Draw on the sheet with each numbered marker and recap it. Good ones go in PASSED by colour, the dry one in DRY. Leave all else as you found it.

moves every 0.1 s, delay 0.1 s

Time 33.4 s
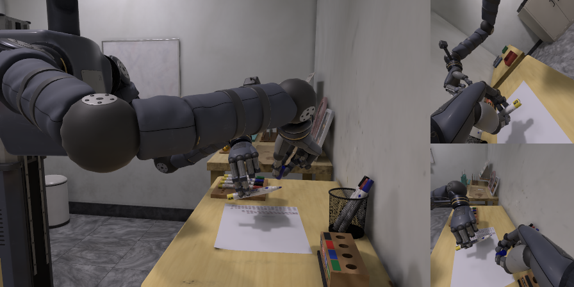C509 R535545440472588539569490572004t515537624i524555625m506559626r490543556l478542551e467515360 L519567469525590463520532592011t515469624i523443625m506444625r490457556l478458551e459564552

R501505512509490495500 L501510489501506470500
R500504512510489495500 L501510488500506470500
R500504512510489495500 L501511489500506470500
R500505512509490496500 L501511489501505471500
R499507511507493497500e505509510 L501513491501504475500
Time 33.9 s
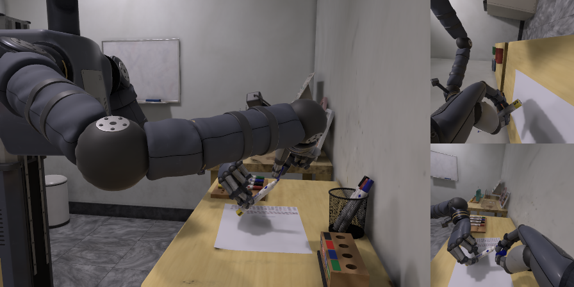C509 R535547446472583548553471580004t515537624i524555625m506559626r490543556l478542551e469523365 L521571463565565459543513589011t514469624i523443625m506444625r490457556l478458551e449568553

R499508509505495498500 L501513493501504481500
R499507505 L501511496500503489500
R499505504 L501508498500501495500
L500505500
hold
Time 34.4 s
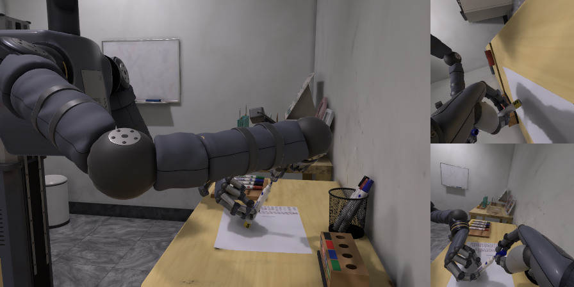C509 R535551450470580552546464581004t515537624i524555625m506559626r490543556l478542551e470526369 L522576459578544456550498587011t514469624i523443625m506444625r490457556l478458551e444569555

R499500500500500499500
hold
hold
R498502501501501498500 L500501500
R495505502501502497500 L500502500
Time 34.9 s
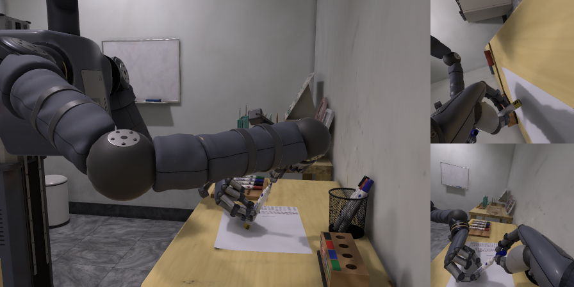C509 R535551450471580552545463581004t515537624i524555625m506559626r490543556l478542551e470527369 L522577459579544456550498587011t514469624i523443625m506444625r490457556l478458551e444569555

R495507502
R496507501
R497506500
R496506499
R497505499
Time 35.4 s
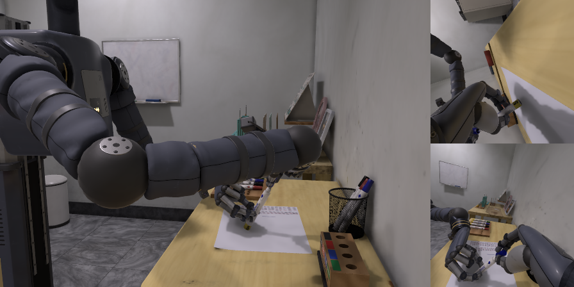C509 R533554451474580553546462580004t515537624i524555625m506559626r490543556l478542551e468529368 L522577459579544456550498587011t514469624i523443625m506443625r490457556l478458551e444570555

R498504501 Lt503482494i499507498
R499503503500499500500
R500503504498498501500
R502502504495497503500
R503501505492496505500
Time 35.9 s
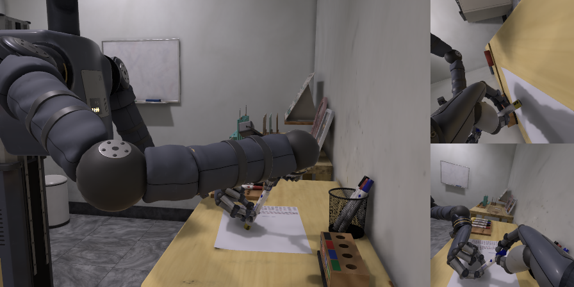C509 R532556452473581552545463581004t515537624i524555625m506559626r490543556l478542551e468530368 L522577459579544456550498587011t514469624i524443625m506443625r490457556l478458551e444570555

R502501505490494506500
R502501505489493507500
R502501504489493507500
R501501503491494506500t498513495i499499499
R501500502494497503500t498512496
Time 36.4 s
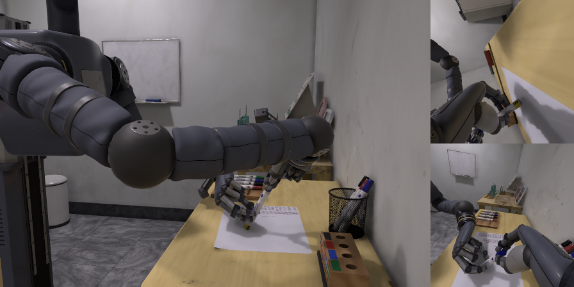C509 R532557453459584534539482590004t515537624i524555625m506559626r490543556l478542551e477523376 L522577460579544456550498587011t514469624i524443625m506443625r490457556l478458551e444570555

hold
hold
hold
R499502500t498515495i500499500m499487493
R498505501t498515494 Lt504482494
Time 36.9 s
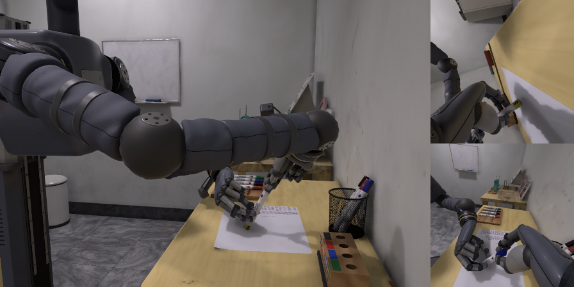C509 R532557453456585528537488592004t515537624i523555624m506559626r490543556l478542551e479522378 L522577459579544456550498587011t514469624i524443625m506443625r490457556l478458551e444570555

R497506502m500486493
R497507502t498516494i500498499
R497507502t498518493i499497499m500485492
Rt498520492i499496499m498484492
R496508502500499501500t499521491m498483491
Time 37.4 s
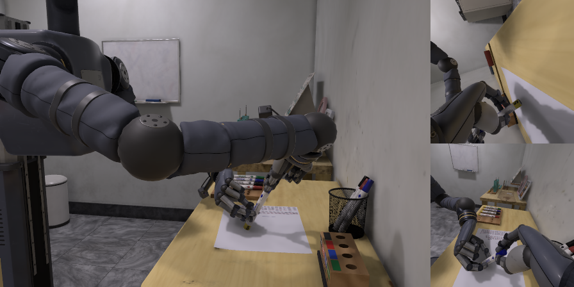C509 R532558454456585529537488592004t515538624i523554624m507559625r490543556l478542551e478522378 L522577460579544456550497587011t515469624i524443625m506443625r490457556l478458551e444569555

R496509502
R495509502m499484492
R495509502
hold
Rm500482491
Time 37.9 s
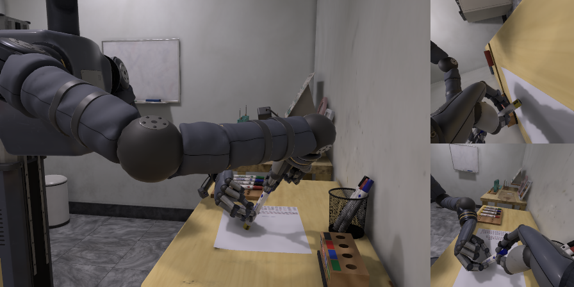C509 R532559454456585529537487592002t515539623i523553624m504559625r490543556l478542551e478523378 L522577460579544456550497587011t515469624i524443626m506443625r490457556l478458551e444569555

R498505501
R500501500e501496500
R502496499t502518493i498492496m505490496
R503493498
R503492498t501511496i499495498m505492497
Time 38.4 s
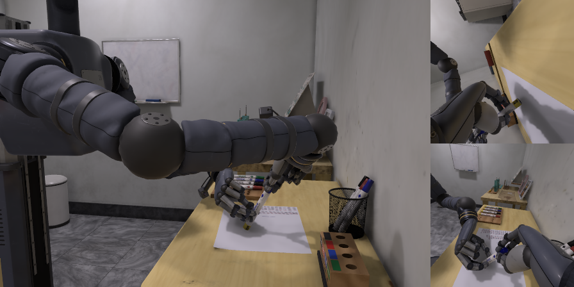C509 R532559454456585528536488592000t517542622i524556625m502558625r490543556l478542551e479522378 L522577459579544456550498587011t515469624i524443626m506444625r490457556l478458551e444569555

R502492499t500512495i498492497m503490495
Rt500514494i497491496m502488494
Rt499517493i496489496m501487494
hold
hold
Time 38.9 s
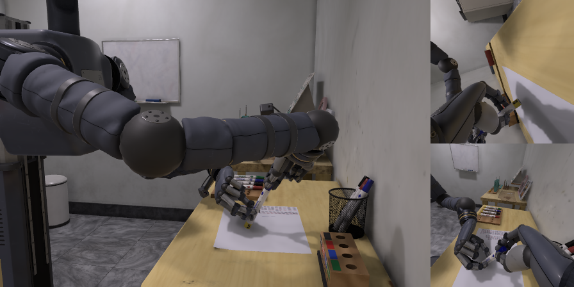C509 R533557453456585528536488592000t519543623i525558626m504559626r490543556l478542551e479521378 L522576459579543456549498587011t514469624i524443626m506444625r490457556l478458551e444569555

R501497500t499514494i497490496 Lt502491498i500504499m500504499
R500498500t498512495m501488495 Lt500499500i500501500m500501500
R500498500t498511496i497491497m501489495 Lt500501500i500499500m500499500
Rt498510496i497493497 L499502501t500502500i499497500m500497500
R500498499500500501500t498505498i498496499m502492496 L497497502t500509500i500488500m500488500r500502503l500501503
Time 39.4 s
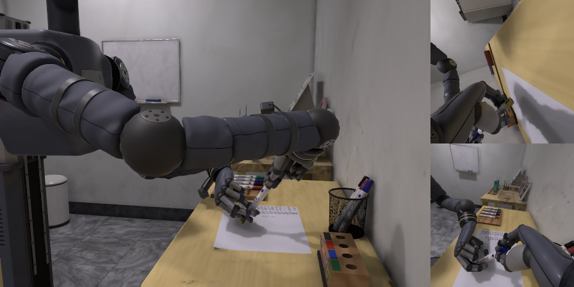C509 R533556453456585529536488592000t517542623i525556625m504559627r490543556l478542551e479521378 L522577459578544456550498587011t514469624i524442626m506443625r490457556l478458551e444569555

R500493499 L494494504t501505500i500490500r500503504
R500487499 L489490508500500501500r500502506l501502506
R499484497499501499500i498497499 L485486514501499502500l501501504e490500510
R499484491498504496500 L487485523502498506500r500500504l500500503e493497514
R499485484497507494500t501506498i499499499m500490496 L491485532504497511500l500500502e499493519
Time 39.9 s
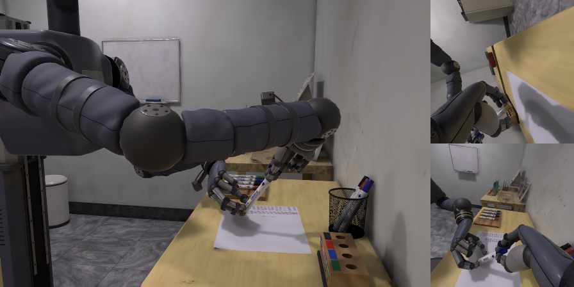C509 R533551452457586529538488592002t515541623i524555625m506561627r490543556l478542551e479519377 L517573464578546457549498587028t515475624i524431626m506432625r490460563l478461557e441569558

R500488476495510491500 L496487539505495516500r500500502
R500491471494511489500 L499488545507494519500r500500502l501500501
R500491469494512489500 L501488548507494521500l501500501
R500491469494512489500e474487470 L501489548507494521500
R500492470494513488500 L502491548507494521500e512480522
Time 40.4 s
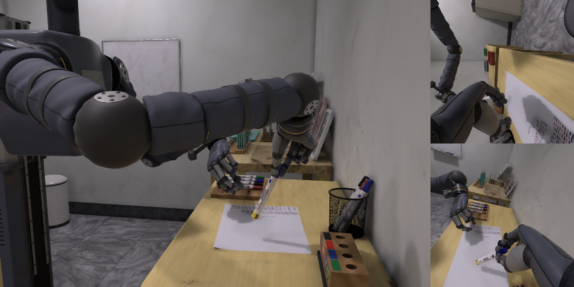C509 R534545438478594526553488584002t516541623i525555625m506561627r490543556l478542551e470514362 L515567487562572470541503591028t515475624i524431626m506432625r490460566l479461559e444562571

R499492470493513488500t502506498 L502494548508493521500e511481521
R499493469493512488500 L502499548508493521500e509481520
R500492469494512488500t502507498 L502503549507494521500
R500492470494512488500t501506498 L502506549507494521500
R500493471493512489500 L502506548507494521500
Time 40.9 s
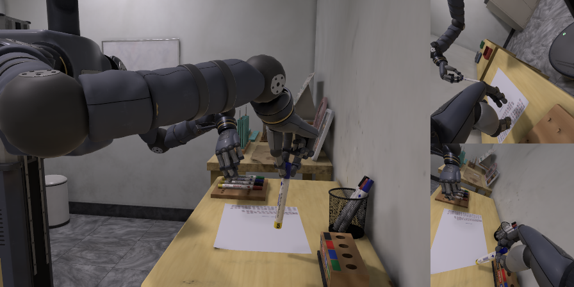C509 R535541422505598517568484572002t517541623i525555625m506561627r490543556l478542551e455508349 L514567513533594486528504596028t515475624i524431626m506432625r490460566l479461559e449552582

R501494471493512489500 L502507546507494520500
R503494472494512489500 L503507542507494518500
R509497476496509491500 L502505532506496514500
R517501481497506494500 L501503521504497509500
R524505487498504497500 L500502510
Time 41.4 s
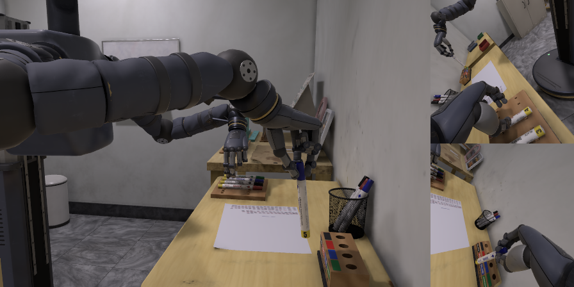C509 R538538407526597504577477559002t517541623i525555625m506561627r490543556l478542551e444505343 L514570535503600499518501598028t515475624i524431626m506432625r490460566l479461559e452544588

R527507493 L500501503501500502500
R522506496
R515504497 L500500500500500500500
R507501498
hold
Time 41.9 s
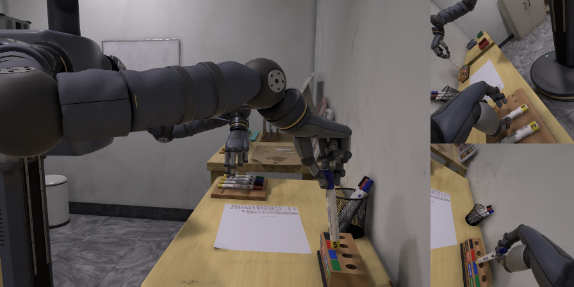C509 R549541404527596502578477558002t517541623i525555625m506561627r490543556l478542551e450507346 L514570537500600500518500598028t515475624i524431626m506432625r490460566l479461559e452543589

hold
hold
R499501500498501496500 L500505500
R498502500496501493500e493498496 L500510500
R497504499494502491500 L500516500501500500500
R497504499494502490500 L500519500
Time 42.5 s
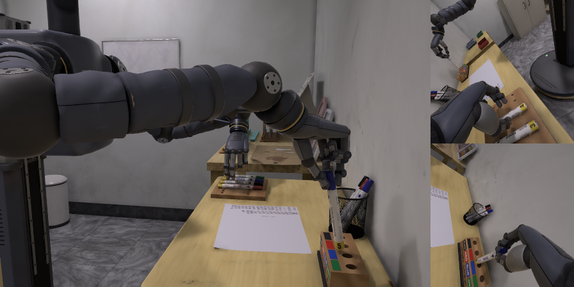C509 R549542403532595499577474558002t517541623i525555625m506561627r490543556l478542551e449507345 L514573537500600500518500598028t515475624i524431626m506432625r490460566l479461559e452543589

R497506500496502493500 L500518500
R499505500498501496500 L500515500t500497500i500506499m500504500
R500505500499500498500 L500511500t500496500m500505500
R499505500499500499500 L500507500i500506500m500505500
R495504501 L500503500t500497500i500504500m500505500
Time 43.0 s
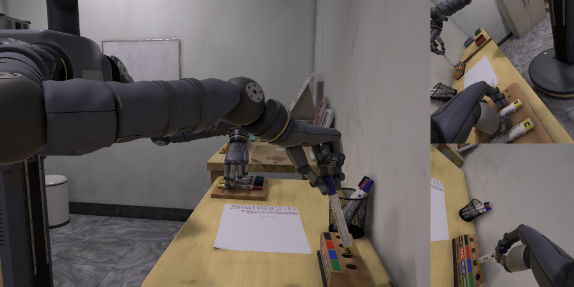C509 R549544403542590492576469558002t517541623i525555625m506561627r490543556l478542551e446508344 L514581537500600501518499598022t515472624i524436625m506435625r490460566l479461559e450546587

R494502502499500501500 L500502500t500497500i500504500m500505500
R500501505497501504500 Lt500497500i500505500m500505500
R510501507494501508500 Lt500499500i500505500m500505500
R520500507493501512500 Lt500501500i500506500m500501500
R525499504494501515500 Li500506500
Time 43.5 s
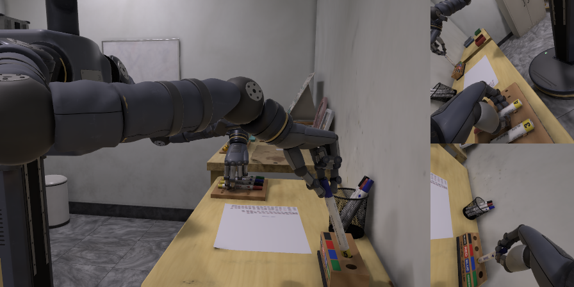C509 R549545404537592487578476558002t517541624i525555625m506561627r490543556l478542551e450509346 L514581536500600500518500598014t515470624i524441626m506442626r490460566l479461559e450546587

R518501501497500511500t502508497m500489495 Lt500497499i499502499m500502499
R508504499501500505500t502509497 Lt501491498i499503498m500504498r500500499
R502504498t502510496i498497499m500488494 Lt501486497i498506497m500506498r500500497l500500497
Rt501506498i498498500m500490496 Lt501486496i499507497m499507497
Lr500500497
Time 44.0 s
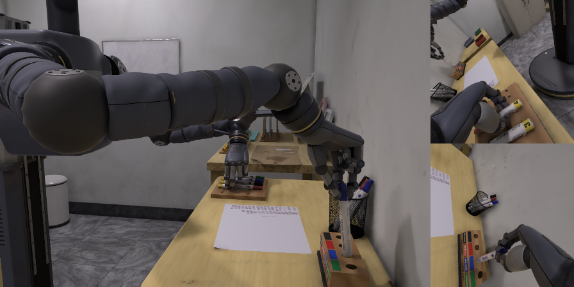C509 R555547404523596484581491558001t517542623i525556625m505560627r490543556l478542551e460507352 L514581536500600500518500598012t515469624i524443626m507443625r490460565l479461558e450546587

Rt498505498i498496499m501491496 Lr500500497l501499498
R500501500500500501500t499507497i498495498 L500501501t501485496i498508498m500508497l501499498
R503504496504500503500t500511496i498494498m501489495 L500497501t502480493i498510496m500510495r500500497l501499498
R506508492508500505500 L500492500t502479493i498511496l500500498
R507511490510501506500 L501483496500500498500m499511495r500499497l500500498
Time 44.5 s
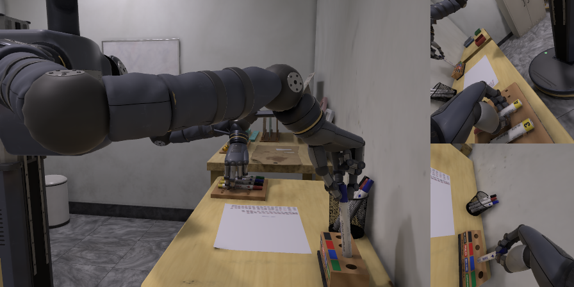C509 R556547404521597486581491558002t516541623i524555625m505560627r490543556l478542551e460508352 L514581536500600501518499598011t515469624i524443626m507443625r490460561l479460554e450546587

R505513492509501506500t500509497i499496498m500491496 L501478488498501495500l500500498
R503510495t500503499i500499500m500497499 L501479476496503491500r500499498l500499498
R501506498502500501500t500499500i500501500m500501500 L501484464495505486500r500499498
R500503500t500498500i500503500m500502500 L502489455494505483500
Rt500496500i500504500m500502499 L503491451493506481500e499519482
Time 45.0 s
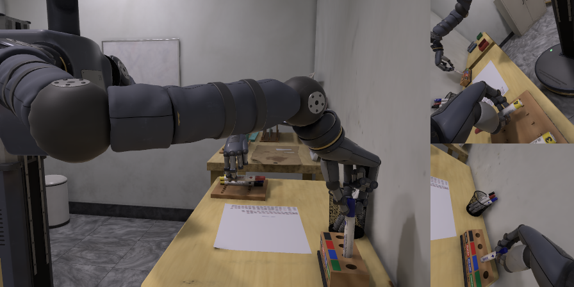C509 R558553401513599497582491556003t516541623i525555625m505562628r490543556l478542551e461510353 L515572527513599496522501598010t515469624i524444625m506443625r490459557l478459551e451546586

R500496500t500495500i500505500m500503499 L503492449492506480500t502478492r500498499
R500490501t500488501i500513501m501507498r500498504l500498504 L503494448492506479500
R498483504501499501500i499513500m501505497r500499503l500499503e503491500 L503498448492506479500
R496480509502496503500t499492500i499512500m502503497r500498506l501498506e504489501 L502501448492506480500
R493480519504492505500t499496500i498508500m502498498r500499504l501500503 L502503448492506480500
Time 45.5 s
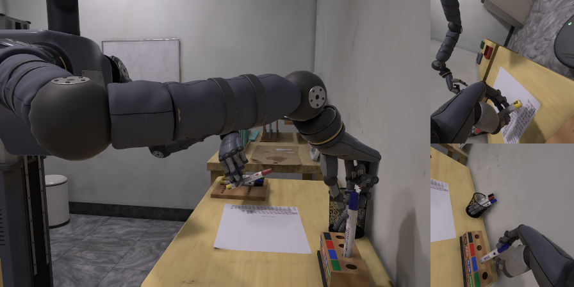C509 R558549402512599498582491557025t516530624i525566625m504572626r490542559l478541553e461509353 L518568499546587480533504594010t515469624i524444625m506443625r490457556l478459551e451556576

R489483529506489508500m502496498r500500504l500500503 L503504448492507479500
R487486538507486511500m502495499r500500502l500500502 L503505448492507478500
R485489542508484512500i498499500m502497500r500500502 L503505450492506479500e491518471
R485491544509483512500i500495500m500499501r500500502 L503503456493505482500e494515472
R484493543509483512500i501495500r500500502l501500501 L504500464494504486500e498510477
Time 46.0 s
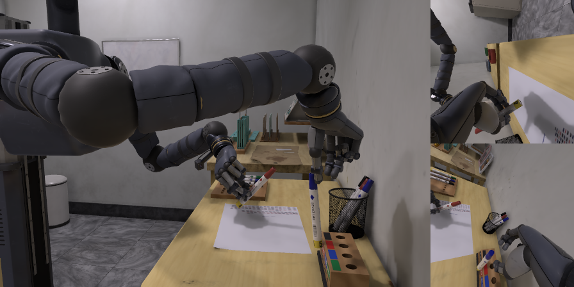C509 R551541418496599510569495572031t515526624i523574625m507569624r490541564l478540558e468507359 L521569471571560463545502589010t515469624i524444625m506443625r490457556l478459551e448566561

R485495544509484512500i501496500m499500501r500499501 L504497477496503491500
R485496544509484512500r500499501l500499501 L503496488
R485498543509484512500l500499501 L502497496
R486499539509485511500
R490500530506489508500e513503523 L500500500500500499500
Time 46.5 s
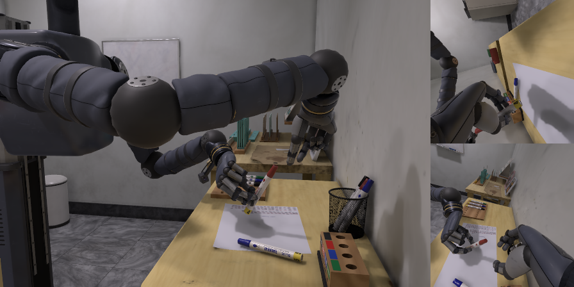C509 R542538442470593521545495589028t515525624i524568625m506569625r490540566l478539560e479510373 L523567459577547457549500587010t515469624i524444625m506443625r490457556l478459551e448568554

R493500519504493505500e509500515
R496499509502497503500
R499500503501499501500
R500500500
hold
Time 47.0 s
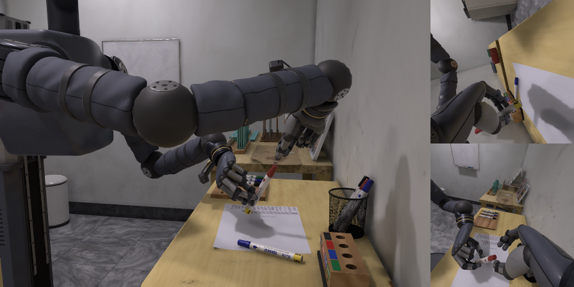C509 R538538451459588523535492593028t515525624i524568625m506569625r490540566l479539560e483511380 L523567459577546457549500587010t515469624i524444625m506443625r490457556l478459551e448568554

hold
hold
R498504501 Lt503473490i497513495m499514493
R496509501501501500500 Lt504471488i496514494m499515492
R494515502502501500500
R492519502503501500500t500502500i500497500m500497500
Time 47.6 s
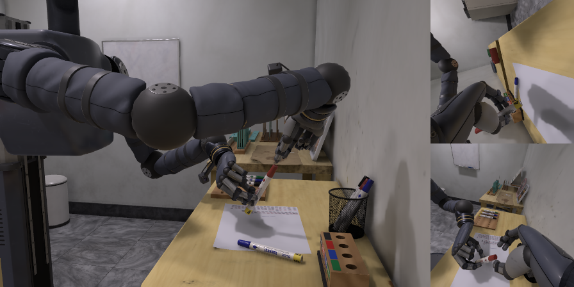C509 R537540451459588524535491593028t515526624i524568625m506569625r490540566l479539560e483512379 L523567459577547457549500587010t515469624i524444625m507444625r490457556l478459551e448568554

R492519504t500506499i500498500m500497499r500500499l500500499
R493516504t500502500i500498500m500498500r500501500l501500500
R494511504t501508498i500497499m500496499r500500499l500500499
R496508502t500498500i500501500m500501500r500500501l500500501
R498504501t500498501i500500501m500501501
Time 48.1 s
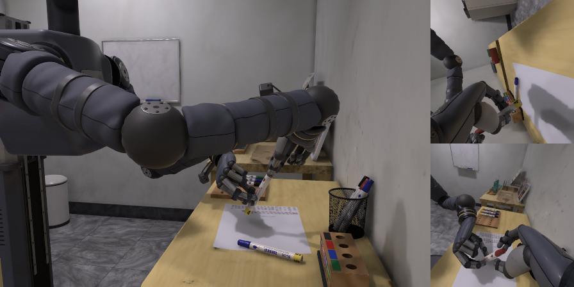C509 R534548453460588526536489593020t515530624i524565625m506565625r490540566l479539559e480518377 L523567459577547457549500587010t516469624i523443625m508444625r490457556l478459551e448568554

Ri500501501m500501501
hold
Rr500500499l500500499
Rt500505500i500495500m500495500
Rt500506500i500494500
Rt500506500i500494500m500494500
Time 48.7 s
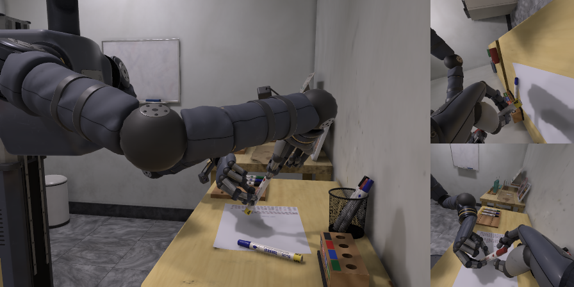C509 R533549453460588526536489593017t515531625i524563626m506563626r490540566l478539559e479519377 L523567459577547457549500587010t516468624i523444625m508444625r490457556l478459551e448568554

Rt500505500i500494500m500499500
Rt500505500i500494500
Rt500505500i500497500 Lt502471488i498513495m497515492
Rt500505498i499497498m500495498
Rt501512495i498493497m500490496r500501498l501501498
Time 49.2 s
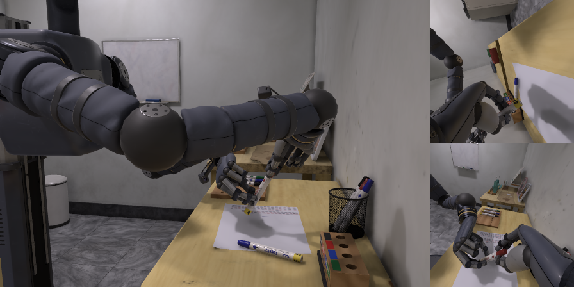C509 R533549453460588526536489593008t515537625i524558626m506562626r490540566l478539559e479519377 L523567459577547457549500587010t516469624i523444625m508444625r490457556l478459551e448568554

Rt502519492i498489496m499487495r500500497
Rt502516494i499492497m499490496r500500497l501501497
Rt501516494r500500497
Rr500500497l500500498
Rr500500497l500500498
hold
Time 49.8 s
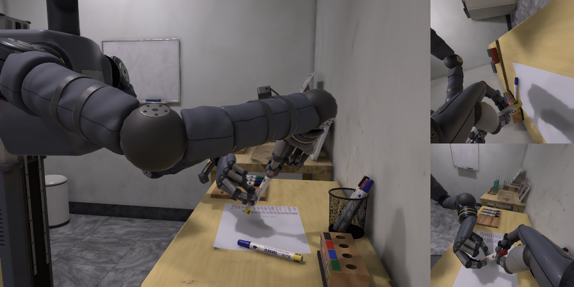C509 R533549453460588526536489593004t516538624i524554625m506559625r490540561l479540556e479519377 L523567459577547457549500587010t515469624i523444625m508444625r490457556l478459551e448568554

Rr500501497l500501498
hold
Rr500501498l500501498
hold
R501498500r499501498l500501498
R501497499
R502495499
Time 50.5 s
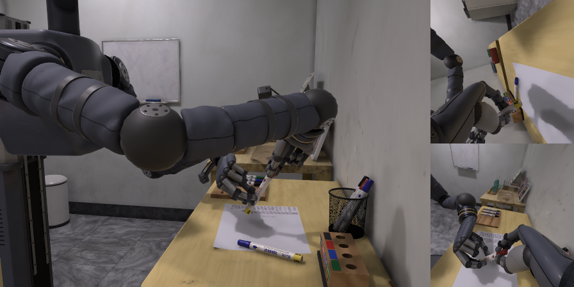C509 R533549453459588526536489593004t516538624i524554625m506559625r490542556l478542551e479519377 L523567459577546457549500587010t515469624i523444625m508444625r490457556l478459551e448568554

R502495499t500518493i498494498m500489495r500501500 Li499512495m497516491
R502495499t501520491i498493497m500488494
R502494499t501523490i498492497m500486493r500501500
R503494499 Lt503471488i497510496m496516491
R503494499
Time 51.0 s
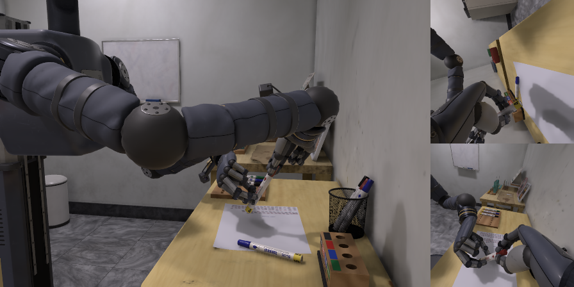C509 R534548453459588526536489593003t516538624i524554625m506560626r490543556l478542551e480518377 L523566459578546457548500587010t515469624i525444625m509444625r490457556l478459551e449568554

R502494499i498492497 Lt505471488m498515492
R502495499 Lm503513493
hold
R502495498
Lt508471488i498512495
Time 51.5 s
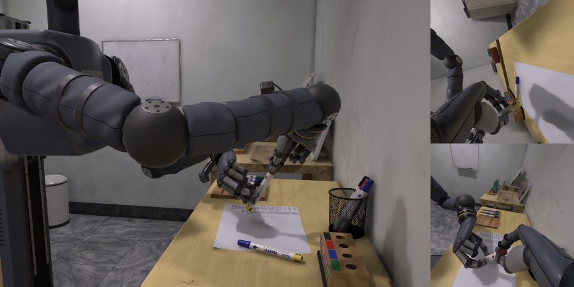C509 R534547453459588526536489593003t517539624i524554625m507560626r490543556l478542551e480517378 L523566459578546457549500587010t512468624i524444625m503443625r490457556l478459551e449568554

R502495499
R502495499
R503494499t499521491m498485492
hold
Rt499522491i498492497m499484492 Lt509471488m502515492
R503494499
hold
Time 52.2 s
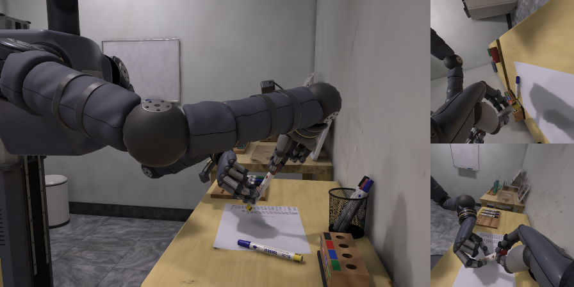C509 R534547453459587526536489593001t516540624i523552624m504560626r490543556l478542551e480517378 L524566459578546457548500587010t512468624i524444625m505443625r490457556l478459551e449568553

R503494498m501482491
Lt509471488m498516491
hold
R502496499t500522490i499496498
Rt501512495i501504502m495485493
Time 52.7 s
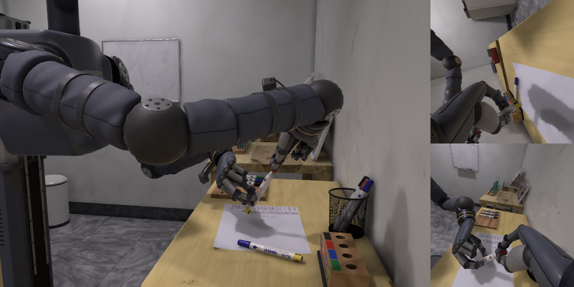C509 R535545452460588526536489593000t514542623i522548623m510559626r490543556l478542551e480516378 L523567459577547457549500587010t515469624i525444625m510444625r490457556l478459551e448568554

Ri501505502m495486493
R499500500m496484492
Ri500501500 Lm495516491
R500499500t499511496i500499500m499485492 L500500500t506472489i497511496
R502495499t497506498i499497499m500488494 L499502501t506474490i497510497m495515492
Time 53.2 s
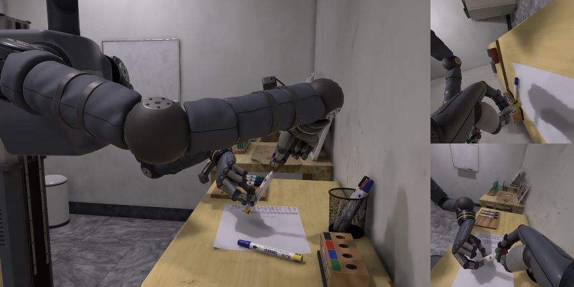C509 R535545452460588526536489593000t517542623i523552624m505560626r490543556l478542551e481516378 L523567459577547457549500587010t516469624i525444625m510444625r490457556l478459551e448568554

R504490497t497505498m501489494 L498504502500500501500t506476491i497509497m495514492
R505488495t497504498i500499499m501490495 L499502503500499504500t506477492m498512494
R505489494500502501500t497508497i500499500 L501498503499498509500t502478492m502503499
R503494491500507500500t497512496m500489495e496494489 L503494503499497516500t499479493i498512496
R499500488499511500500t498513496i500499500 L504492505499495522500m500505498
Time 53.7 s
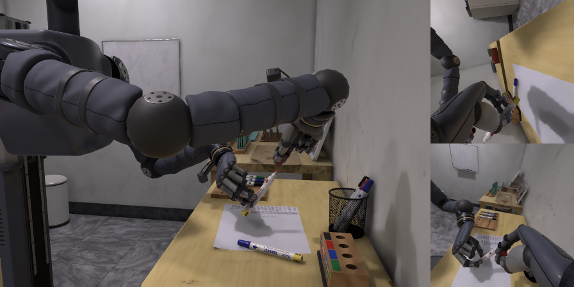C509 R537540450459587527537489592001t516538624i523550624m506559626r490543556l478542551e482514378 L523568460575551458547503588009t520469624i524441626m506447624r490457556l478459551e449568554

R496505485499514500500 L505491506500494526500t498481494
R495508485499516500500 L506491506500494527500m500507496
R495508485499516500500 L507490507499494527500
R494509486499515501500 L507491507499494528500t499481493i498510496e520492489
R495507487499513501500 L507491508499494528500m500507497
